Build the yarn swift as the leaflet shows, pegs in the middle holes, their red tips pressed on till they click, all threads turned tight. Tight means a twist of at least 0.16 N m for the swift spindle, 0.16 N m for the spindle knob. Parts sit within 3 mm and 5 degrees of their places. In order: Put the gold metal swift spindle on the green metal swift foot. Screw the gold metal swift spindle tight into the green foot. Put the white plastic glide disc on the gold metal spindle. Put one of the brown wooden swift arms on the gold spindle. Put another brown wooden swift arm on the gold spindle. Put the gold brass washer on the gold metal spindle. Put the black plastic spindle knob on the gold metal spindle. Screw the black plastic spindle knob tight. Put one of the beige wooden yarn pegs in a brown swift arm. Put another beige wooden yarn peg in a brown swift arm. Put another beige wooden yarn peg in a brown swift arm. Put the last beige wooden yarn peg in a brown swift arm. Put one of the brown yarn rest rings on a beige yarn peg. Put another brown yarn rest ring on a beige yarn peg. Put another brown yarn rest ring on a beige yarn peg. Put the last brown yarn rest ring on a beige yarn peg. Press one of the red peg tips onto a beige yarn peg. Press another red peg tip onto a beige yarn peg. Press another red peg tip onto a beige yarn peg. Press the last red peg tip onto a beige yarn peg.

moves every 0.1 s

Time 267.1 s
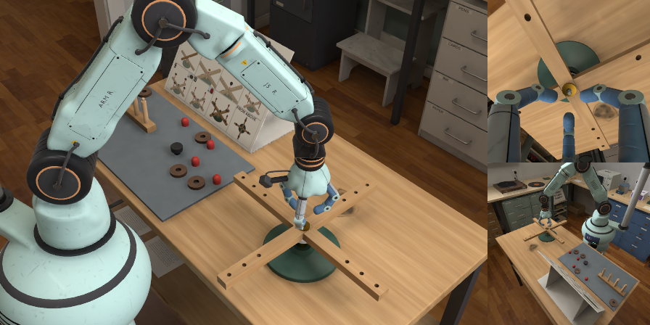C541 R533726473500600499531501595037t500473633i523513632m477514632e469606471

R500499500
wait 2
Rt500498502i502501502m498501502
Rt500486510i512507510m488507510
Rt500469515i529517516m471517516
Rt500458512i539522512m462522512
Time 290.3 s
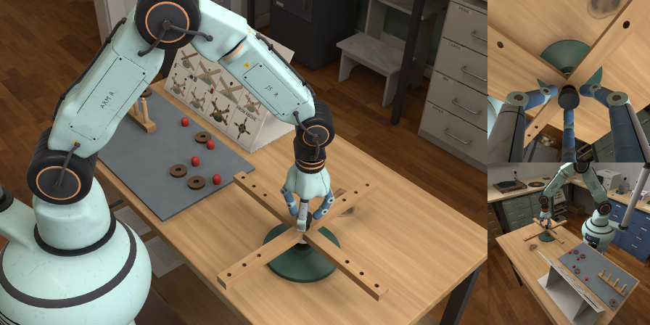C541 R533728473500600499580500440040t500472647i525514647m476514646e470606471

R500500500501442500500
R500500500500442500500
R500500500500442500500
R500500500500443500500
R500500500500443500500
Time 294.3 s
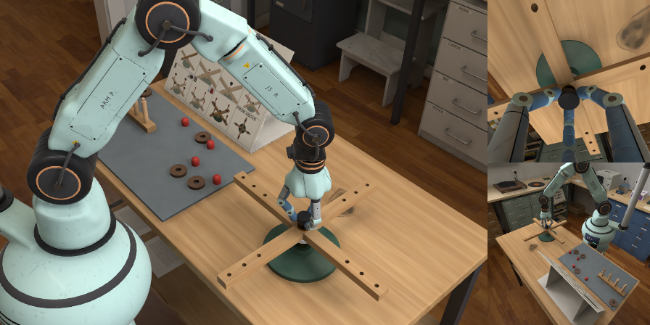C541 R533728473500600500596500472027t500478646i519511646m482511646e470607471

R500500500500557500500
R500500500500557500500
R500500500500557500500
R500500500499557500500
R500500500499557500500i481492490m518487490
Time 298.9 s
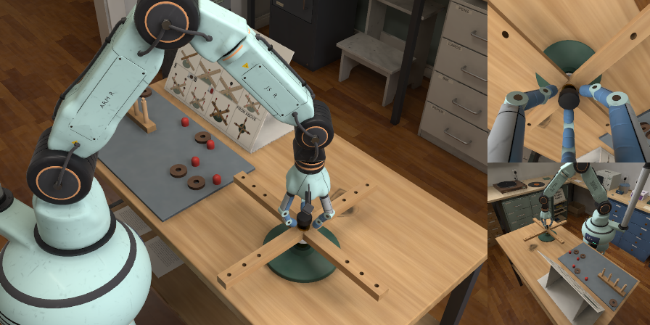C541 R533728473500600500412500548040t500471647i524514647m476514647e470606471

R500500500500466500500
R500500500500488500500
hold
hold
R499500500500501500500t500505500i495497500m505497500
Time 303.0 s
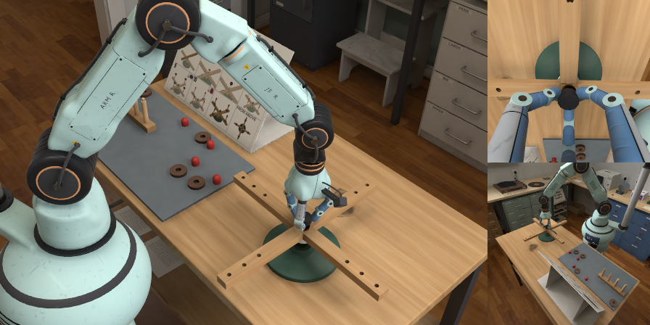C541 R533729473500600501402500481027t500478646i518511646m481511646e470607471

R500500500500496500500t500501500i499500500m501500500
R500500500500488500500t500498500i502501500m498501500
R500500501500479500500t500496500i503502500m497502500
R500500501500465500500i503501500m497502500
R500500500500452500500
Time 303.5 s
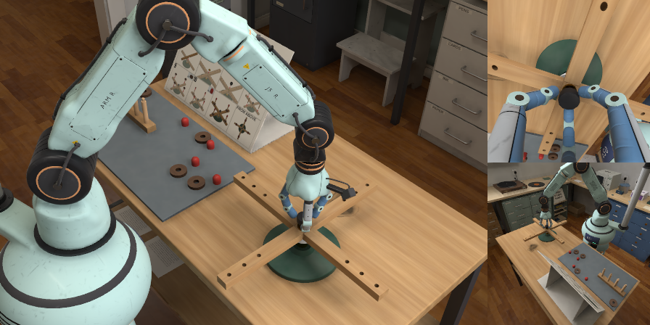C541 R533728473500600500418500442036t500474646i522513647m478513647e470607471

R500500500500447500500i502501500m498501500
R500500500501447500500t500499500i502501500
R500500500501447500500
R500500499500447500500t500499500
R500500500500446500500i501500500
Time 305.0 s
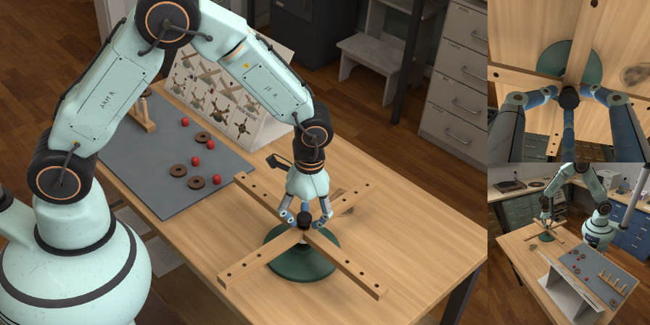C541 R533728473500600499592500540039t500472646i524514647m476514647e470606471

R500500500500450501500
R500500500500470501500
R500500500500490500500
R500500500
hold
Rt500505500i495497500m505497500
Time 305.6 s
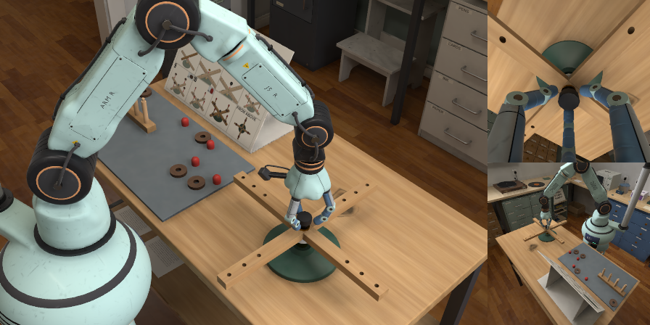C541 R533728473500600499563500578039t500472646i524514647m476514647e470607471

R500500500500501500500t500509500
R500500500500502500500t500504500i495497500
R500500500500504500500t500499500i495497500m501500500
R500500500500508500500t500503499i495497498m505497498
R500500500500518500500t500510496i488494494m512492494
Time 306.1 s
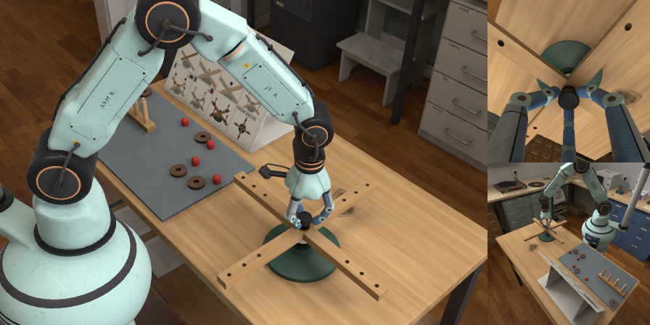C541 R533728473500600499568500573030t500477646i520511647m480512647e470607471

R500500500500528500500t500512496i486493493m515491493
R500500500500539500500i486493493
R500500500500547500500
R500500500500550500500t500511496i485493493m514490493
R500500500500550500500t500512494i483492491m516489491
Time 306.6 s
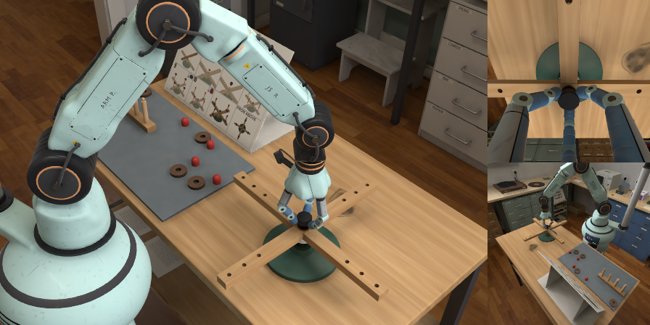C541 R533729473500600500600500507028t500478646i519510647m481512646e470607471

R500500500500551500500t500514494i481491490m518488490
R500500500499551500500i481490490m519488490
R500500500499550500500t500514494
R500500500500550500500
R500500500500550500500
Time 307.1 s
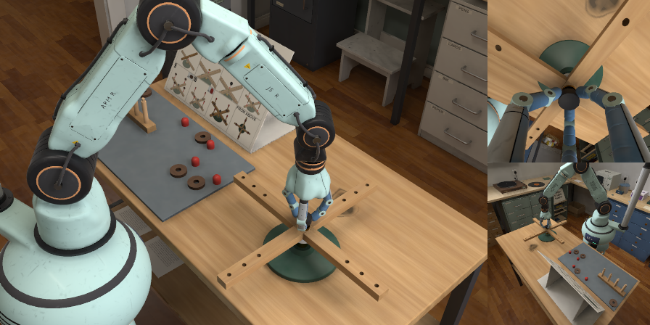C541 R533729473499600500563501423027t500479646i520510646m482513646e470607471

R500500500500551500500
R501500500499551499500i479494490m516486490
R501500500499551499500i477497490m513483491
R501499500500551500500i475500490m511481491
R500499499500548500500i475501490m510478491
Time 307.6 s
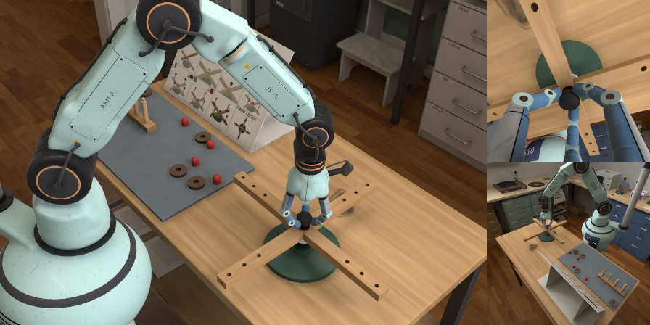C541 R534729473500600501473501404027t500479646i521502645m487519646e470607471

R499499499500531500500t500514493i476506491m508474490
Ri478509492m506471490
Rt501515493i478511493m506470490
hold
Rt501511495i484506495m506478493
Rt500504499i495501499m503494499
Rt500499500i501500500m499500500
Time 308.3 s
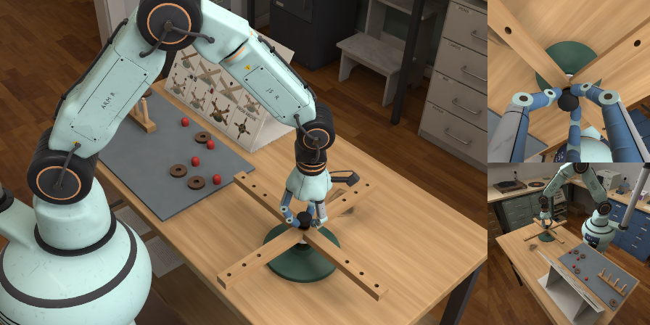C541 R534729473500600501449501414027t500479646i520500645m489521645e470607471

Rt500497500i502502500m496501500
Rt500495500i503504500m494501500
R499500500t500490500i507512501m487500501
Rt500493500i508513501m488497501
Ri505512501m491495501
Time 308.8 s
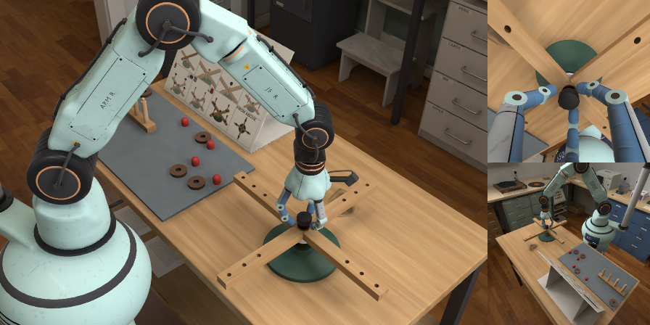C541 R533729473500600501449501414044t500469646i527510646m478521646e470607471

Ri501506500m495496500
Ri498502500m498497500
hold
Ri499500500m499499500
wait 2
R500493500t500509500i492496500m508495500
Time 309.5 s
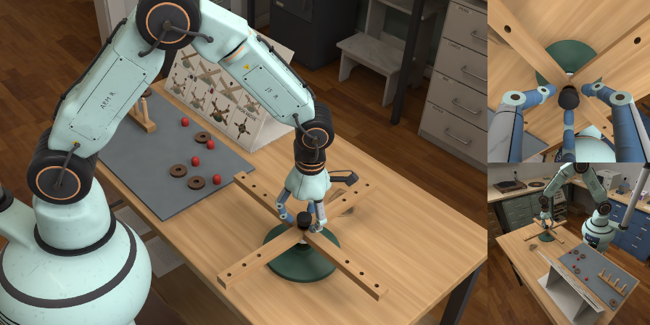C541 R533729473500600501449501414046t500469646i527515646m473516646e470607471

R499485501t500502499i497499499m503498499
R493477507500499500500t500507498i491495497m509494497
R486473516500497500500t500504500i497498500m504498500
R474476530500493500500t500502501i499499501m502499501
R464483542500489501500t500502502i499500502m500500502
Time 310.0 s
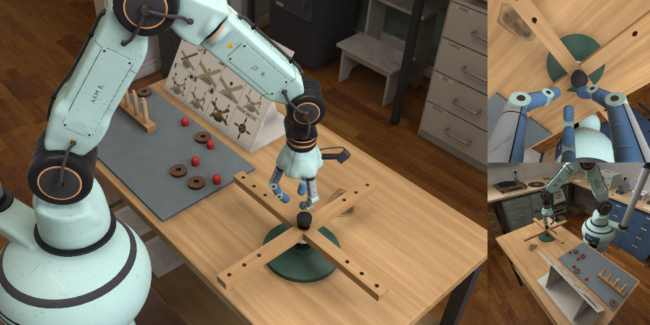C541 R527717480500600501453501412030t500477646i520512646m481511646e459600473

R458490547500486501500t500502499i497498499m503498499
R456496548500482500500t500509496i489494495m512493495
R456498549500479501500t500503499i498499499m503498499
R456499550500477501500t500505499i494497498m506497498
R456500550501475501500t500495502i505503503m494504503
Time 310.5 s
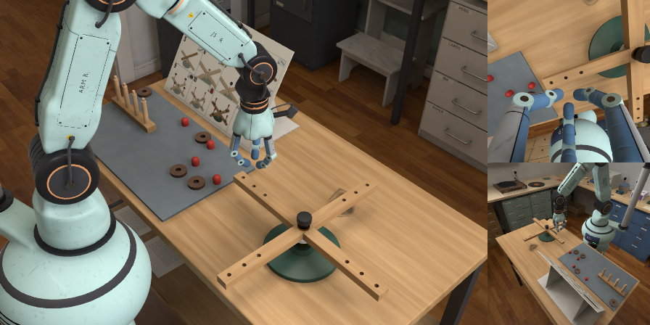C541 R503714507500600499486499401017t500482645i515508644m487508644e444594481

R456499550501475501500t500496502
R456499549501475501500
R456500549501475501500
R457500549501475501500
R457499550501475501500m499500500
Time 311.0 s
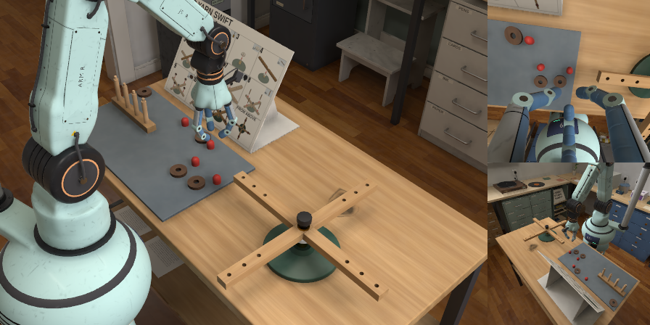C541 R481714531500600499529499404027t500478647i519511646m482511646e435593487

R456500550501475501500
R456500550501476501500
R456500550501476501500
R456500551501475502500
R456500551501475502500
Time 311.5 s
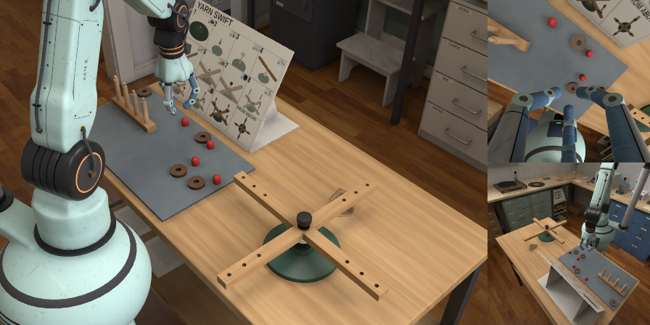C541 R455713560500600499572499431027t500478647i519511646m481511646e430596498

R456501551500475501500
R458504549500478501500
R460509546501480501500
R468516536501484501500
R477520526501488501500
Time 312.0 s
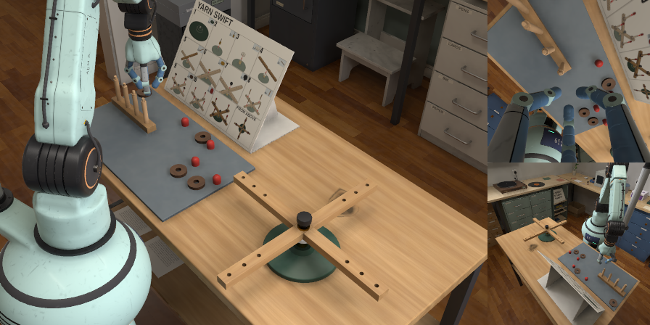C541 R434715583500600499592499461027t500478647i519511646m481511646e425604515

R488517515501491501500
R495512506501495500500
R499507501501498500500
R500504500
hold
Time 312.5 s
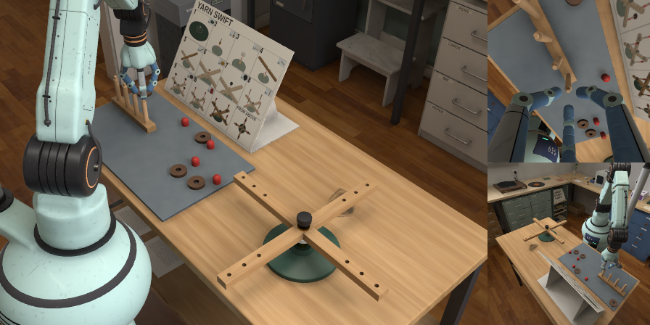C541 R429722588500600499596500472027t500478647i519511646m481511646e424607520

hold
hold
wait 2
R500507500
R499515500
R499526500
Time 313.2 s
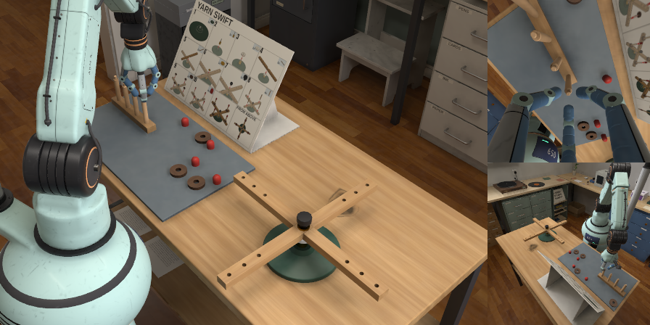C541 R429726588500600499596500472027t500478647i519511646m481511646e424609521

R499535500
R500536500
R500531500
R500522500501500500500
R500513499
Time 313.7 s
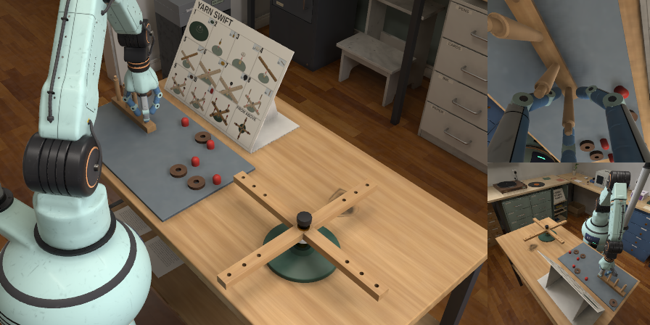C541 R429742588500600499596500472027t500478647i519511646m481511646e425616530

R500505499
R500502500
hold
hold
Rt500505500i497498500m504498500
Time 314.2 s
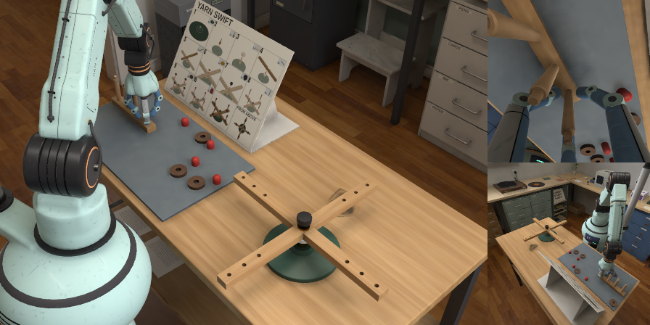C541 R429744588500600500596500472027t500479647i519511646m481511646e425617530

hold
Rt500505500i496498500m504498500
Rt500505500i496498500m504498500
Rt500505500i496498500m504498500
Rt500505500i496498500m504497500
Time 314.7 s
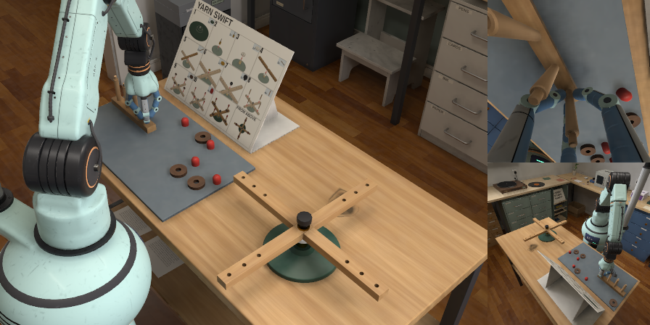C541 R429744588500600500596500472013t500487647i513508646m487508647e425617530

Rt500505500i496498500m504497500
Rt500501500i499499500m501499500
Rt500504497i495496497m506497496
Rt500509495i489494494m511494493
Rt500511494i487492492m514492492
